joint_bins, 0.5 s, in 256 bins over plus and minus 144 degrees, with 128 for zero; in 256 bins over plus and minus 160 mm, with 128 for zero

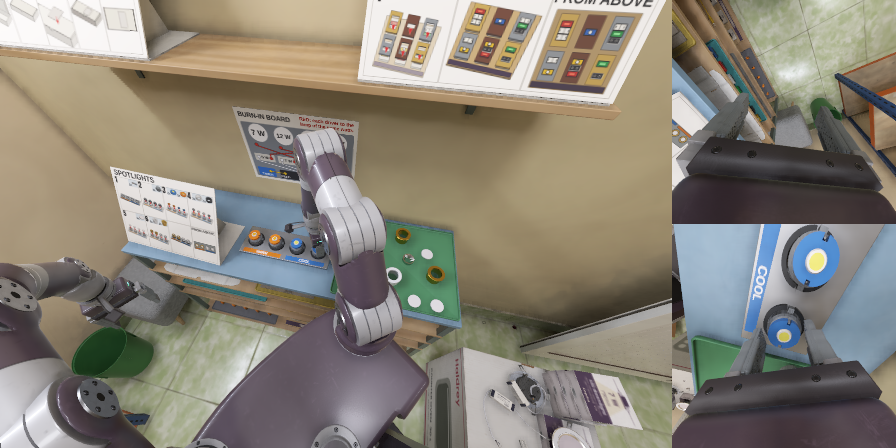R joints 21 35 30 101 0 14 94, 389 -315 55, 0 0 -100, 91 -42 0, 55. L joints 5 50 6 83 0 41 -5, 536 229 129, 0 0 -100, 0 100 0, 94. Torso joints 745. Base. Head -42 53. Camera -1 -51 813, 45 -41 -80, -67 -74 0

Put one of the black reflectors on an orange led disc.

129 125 128 130 128 129 127 147 128 128 128 128 128 128 128 255 128 128 128 128 128 128
